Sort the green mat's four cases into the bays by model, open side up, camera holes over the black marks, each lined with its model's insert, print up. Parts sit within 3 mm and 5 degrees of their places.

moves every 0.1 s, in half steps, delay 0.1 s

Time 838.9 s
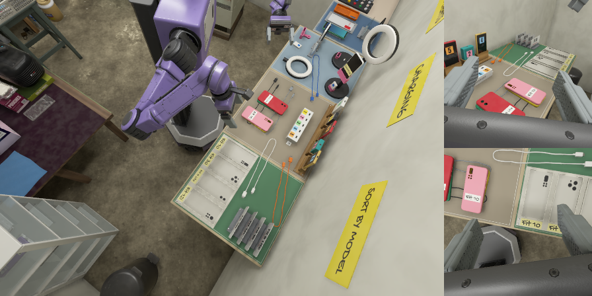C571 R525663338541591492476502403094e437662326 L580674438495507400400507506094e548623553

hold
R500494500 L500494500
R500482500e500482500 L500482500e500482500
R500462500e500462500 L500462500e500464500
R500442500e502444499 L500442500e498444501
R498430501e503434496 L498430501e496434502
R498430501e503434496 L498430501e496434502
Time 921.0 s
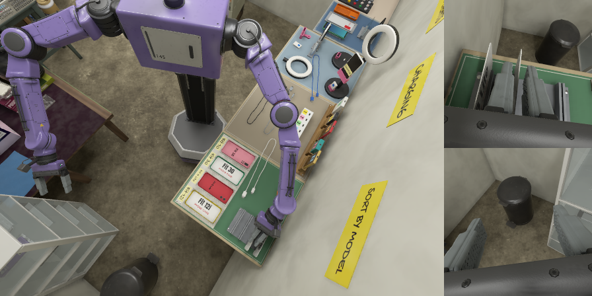C571 R342716273507556417400500491085e342638388 L545723223452557433417496556016e565651333

hold
L500500500500500500484
hold
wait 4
L502480499
L500460500
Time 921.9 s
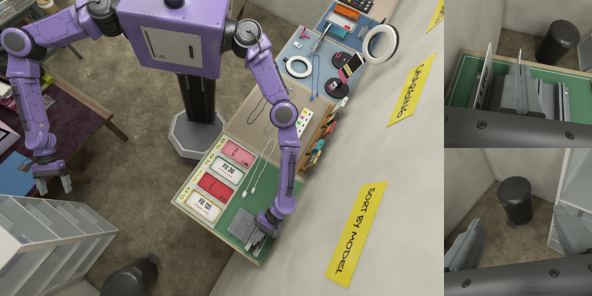C571 R342716273507556417400500491085e342638388 L545723223452557434417496556000e565651333

L495436504502494504500
L487428515502486510500
L476436533506472522500
L465454556508456532500
L460474579510444540500
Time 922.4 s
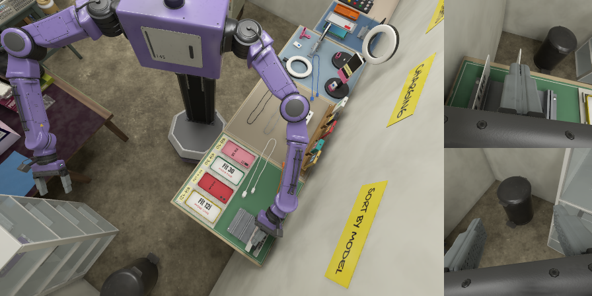C571 R342716273507556417400500491085e342638388 L543713225454556430413490549000e576640337

L461490596509438542500
L468498610507436543500
L476500619504434542500e572548597
L489498627501432539500e559536589
L494498633498432538500e546520574
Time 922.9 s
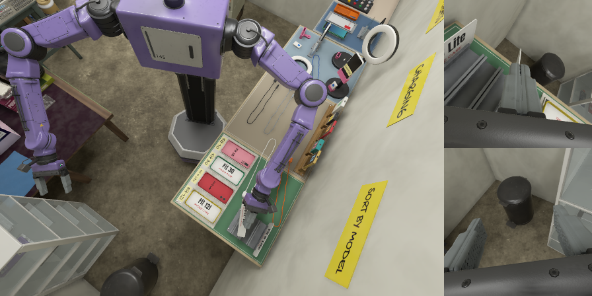C571 R342716273507556417400500491085e342638388 L536712241469550419407467516000e588644350

L497500640495434537500e535510561
L502504645493434536500e526510550
L508506649492436535500
L512510653492436530500
L518512657491438528500
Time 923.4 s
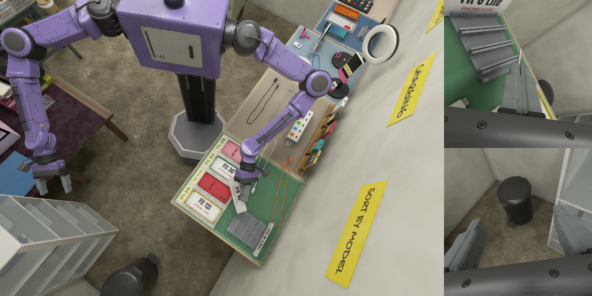C571 R342716273507556417400500491085e342638388 L536712266495544410418446479000e595646362

L521516658492440526500
L526518660491442524500
L530520658492444521500
L534526657491446519500
L535532649492450517500e489544510
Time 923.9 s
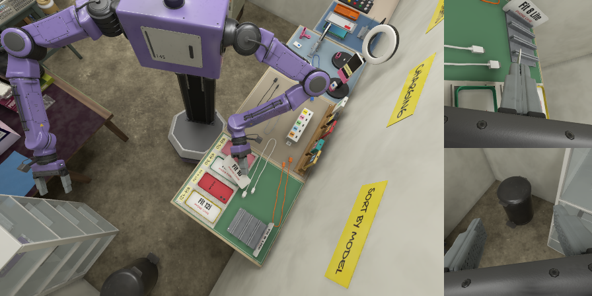C571 R342716273507556417400500491085e342638388 L539714295522540411441433455000e596649366

L531540633493458512500e487550510
L528546611493466510500
L520548577495476504500
L512548545
L505534520
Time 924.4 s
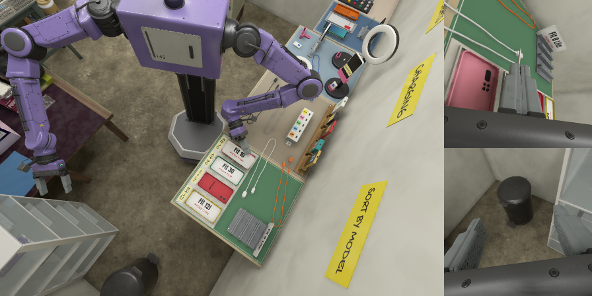C571 R342716273507556417400500491085e342638388 L545721319541538418460426446000e594657367

L502522508
hold
hold
hold
hold
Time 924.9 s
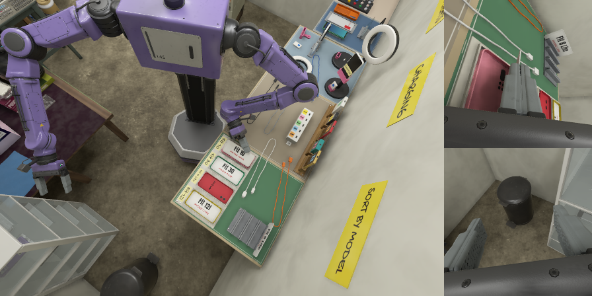C571 R342716273507556417400500491085e342638388 L545725321544538419462426445000e592660367

L499508498
L499516498498500501500
L499522498
L500522500
hold
L500508500501500502540
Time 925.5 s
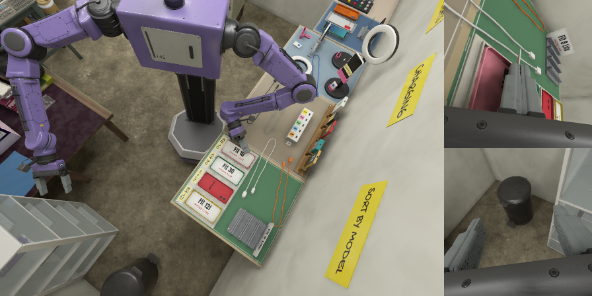C571 R342716273507556417400500491085e342638388 L545728321544538418462425445000e591661366

L500502500501500502540
L500500500501500502540
L500500500500500500518
hold
hold
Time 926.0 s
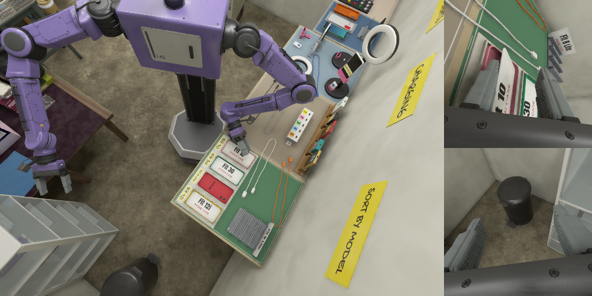C571 R342716273507556417400500491085e342638388 L545729321544538418463425445048e591661366

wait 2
L508502512
L515502522
L522498527
L524490522500500500497
L525478488503506496500
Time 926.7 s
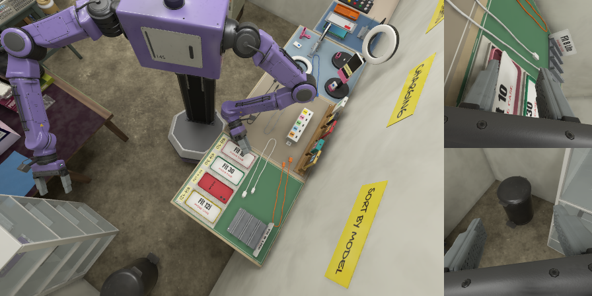C571 R342716273507556417400500491085e342638388 L547729323544538418462425445048e592661367

L526470448508512494495
L530468400512520488500
L533472368515528484496
L534478347515536480500
L534480341514542478497
